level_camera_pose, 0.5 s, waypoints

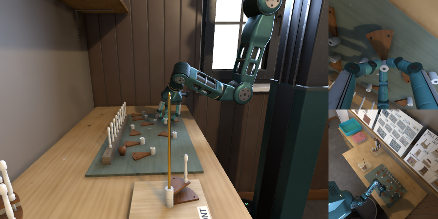R 5 286 819, -23 97 11, 7 13 -99, 12, tips 0 -12 152, 14 8 152, -13 7 152. Base. Camera 337, 0 28 96, 100 1 0
R501571455477597511507513401012t500500500i500500500m500500500 B500500500

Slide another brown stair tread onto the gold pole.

R497544416465592485559509419000t500509495i487492493m513493493
